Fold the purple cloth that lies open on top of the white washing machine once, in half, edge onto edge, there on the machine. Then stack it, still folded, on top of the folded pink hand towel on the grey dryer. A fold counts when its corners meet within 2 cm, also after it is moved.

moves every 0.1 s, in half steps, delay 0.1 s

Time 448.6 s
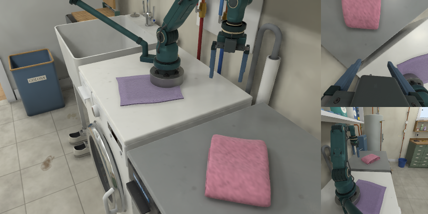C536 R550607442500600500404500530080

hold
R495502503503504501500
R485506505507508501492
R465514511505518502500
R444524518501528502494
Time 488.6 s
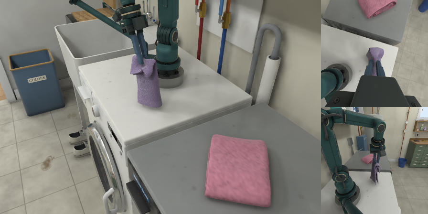C536 R484600457523593472423500436010

R563496469500484500500
R588492457500476500500
R609490446499470498500
R621490443499468498500
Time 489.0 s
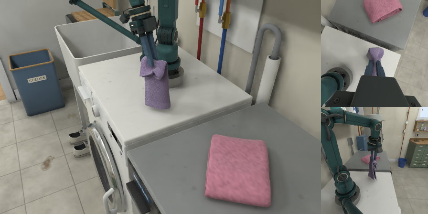C536 R495599452525594475430500429010

R626490440499468498500
R626492440499468498500
R624494439498470496500
R621496443498472496500
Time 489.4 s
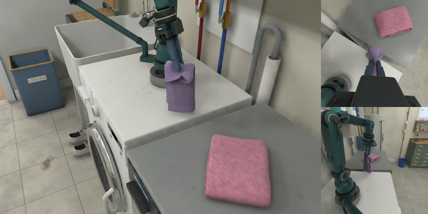C536 R516598442529594480444500417010

R618500442499474498500
R617502443499474498500
R617504443499474498500
R613504444499476498500
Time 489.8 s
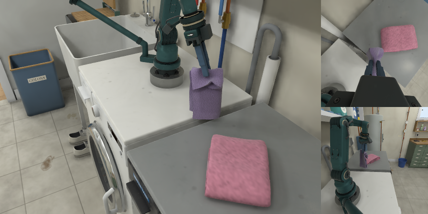C536 R536598432532594485458500409010

R602504450499478498500
R591504455499480498500
R577504462499484498500
R560502468499486498500
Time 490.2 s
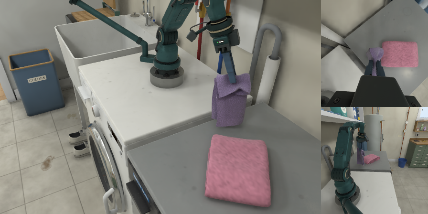C536 R555598423534593490471500404010

R540502478
R523500489
R509500496
hold
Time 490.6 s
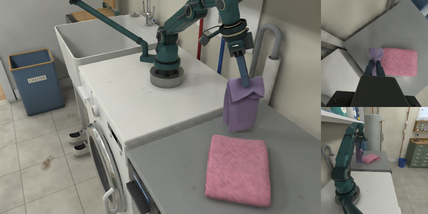C536 R560599420535593491474500403010

hold
hold
hold
hold
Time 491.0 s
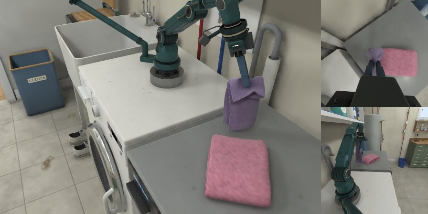C536 R560599420535593491474500403010

hold
R500500500500498500500
hold
hold
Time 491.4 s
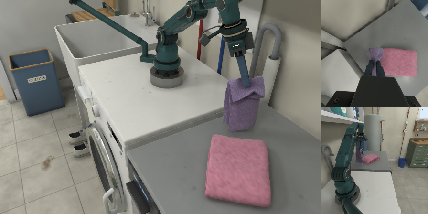C536 R560599420535593491474500403010

hold
hold
hold
hold
hold
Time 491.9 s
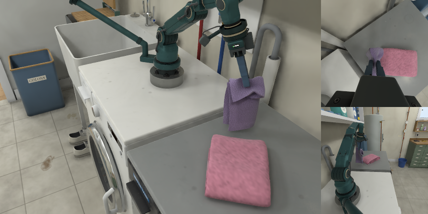C536 R560599420535593491475500403010

hold
R497502490496500500500
R494506478492500502500
R486510458484500503500
R480516441479500503500
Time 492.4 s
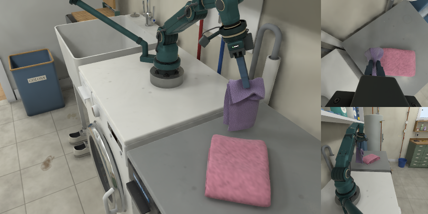C536 R560599418535593488474497403010

R477520427473498504500
R475526418470498506500
R475530414469500509500
R477534413467500510500
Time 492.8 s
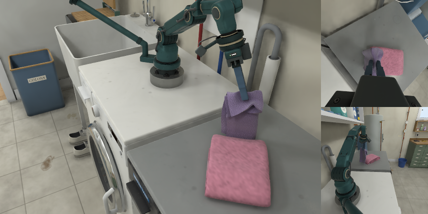C536 R556603406533591475476482405010

R480534418465500511500
R481534425463500511500
R482532431461502511500
R484530436459502511500
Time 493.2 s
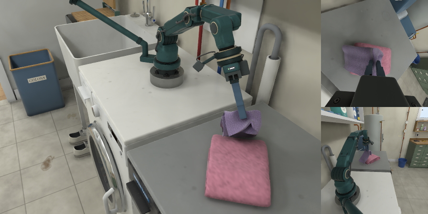C536 R552609392527586457477462410010

R485528443457500512500
R487528446459500511500
R490530452464498509500
R492528457472498507500
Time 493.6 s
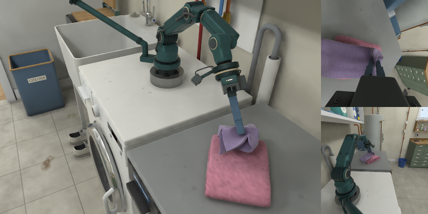C536 R549614382521575437480441422010

R495524467482498504500
R497518475
hold
hold
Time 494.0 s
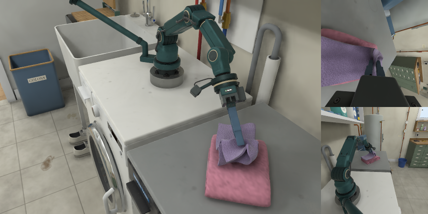C536 R548619377520569430482433428009

hold
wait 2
R500496500498500501500
R501490502
R500480504496502500500
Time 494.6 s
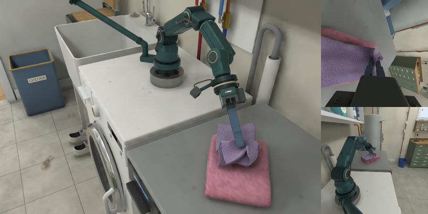C536 R548619376520569430482432429009

R500474504494502501500
R502474504
R502480504
R502488504498500501500
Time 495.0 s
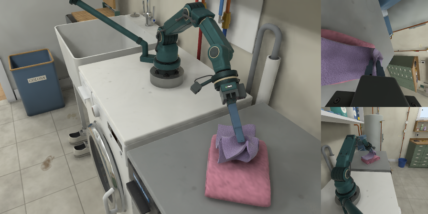C536 R548615377519567428482430431009

hold
hold
hold
hold
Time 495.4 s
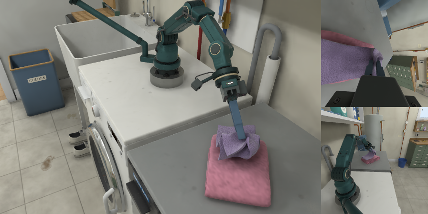C536 R548614378518566428482430431009

R499500498500500500515
hold
hold
hold
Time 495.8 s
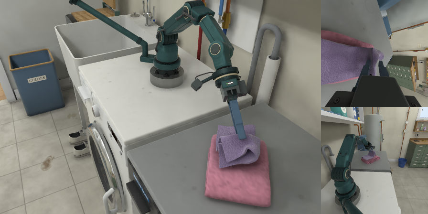C536 R548614377518566428482430431024

hold
R500498496
R497496490500500500515
R496494482
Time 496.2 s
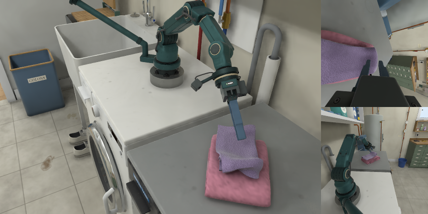C536 R548614377518566428482430431024

R493490481500500500519
R494478487
R491464500500500500506
R490452516
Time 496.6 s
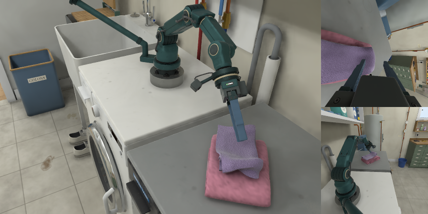C536 R548612375519566428482430431054

R489446532504500500503
R490454543513502498500
R491466549521502497500
R493484553531502496500
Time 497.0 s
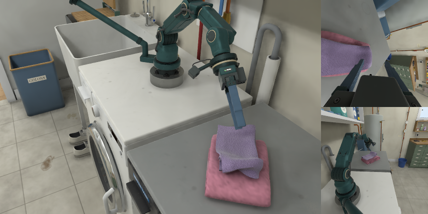C536 R546603379518568429481432429063

R494498556538502495504
R498506559541502493500
R498510559541502493500
R497510557541502493500
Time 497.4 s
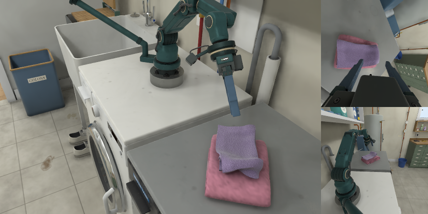C536 R545602389520582446478450416067

R495510554539502494500
R496506542531502496500
R497504530523502497503
hold
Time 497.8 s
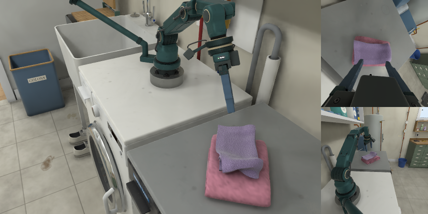C536 R544603397523590462476468408067

R498502510
R499502503
hold
hold
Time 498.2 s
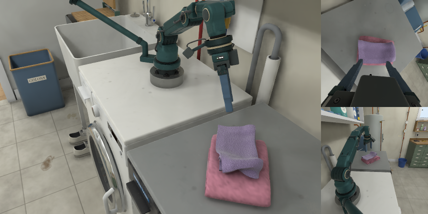C536 R544603399523592467475473407070

hold
hold
R502502504497500504497
R502506508494500505500
R505510515487502511495
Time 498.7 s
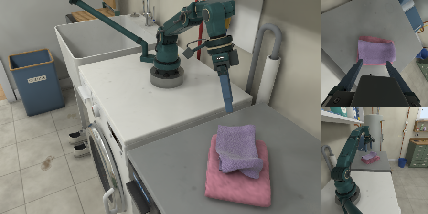C536 R544604399523592467475473407067

R505516520484504512500
R506518526481504516495
R506524530478504518500
R506526535473504522494
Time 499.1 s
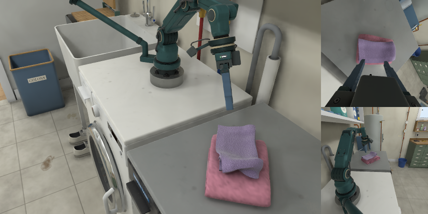C536 R545606402516590459476463410057

R509528536471504523500
R511528535470504521496
R511530532471502519500
R511530530471502514497
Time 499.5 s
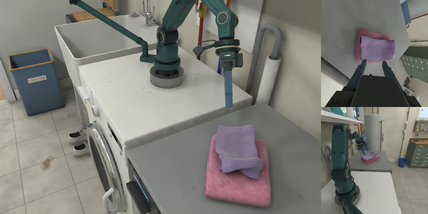C536 R546610408503583444479446419047

R513530527471500510500
R511530523472498507500
R512530521471498505500
R512532521469496504495
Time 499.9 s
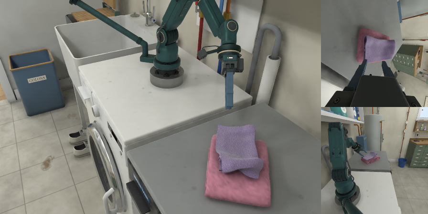C536 R548615413496571429484430431044

R516532519466496503500
R517532516464494504500
R516530510465492502500
R513528505467488501500
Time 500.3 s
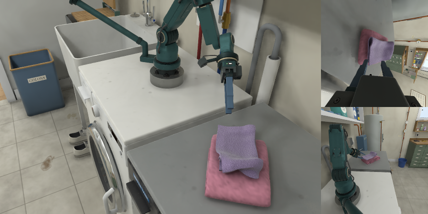C536 R550620416495557418488418444039

R511526499469486500500
R509526496468486503497
R508526494468488503500
R508524494466488503500
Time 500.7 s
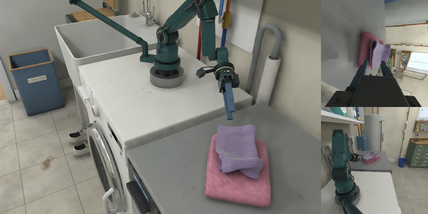C536 R552625416501540408492409460036

R509520496470490502500
R505514497477494503500
R504510498487496502500
R502504499494498501500
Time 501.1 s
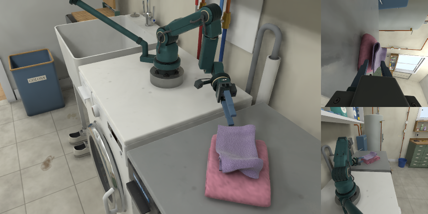C536 R553629415507523403495403477036

hold
hold
hold
R499500494
R499500485
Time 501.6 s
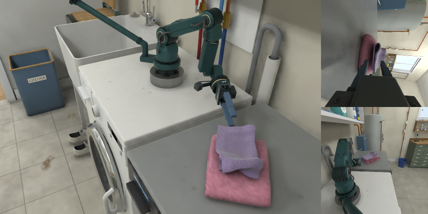C536 R554629415507520402496402480036

R502498472498502501500
R503498461
R502498454497502499500
R502498454497500499497
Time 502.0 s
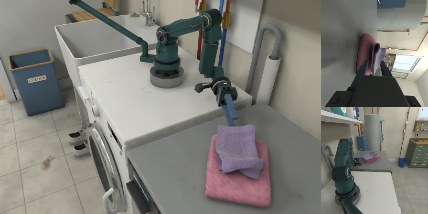C536 R554629411507519402496402481036

R503498456
R503496461
R503496470
R501498479
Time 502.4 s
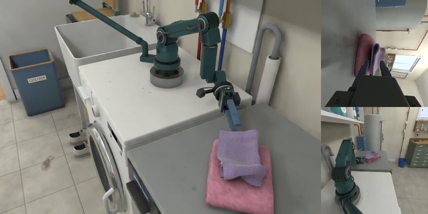C536 R554629404507518402496402482033

R501498488
hold
R499500498
hold
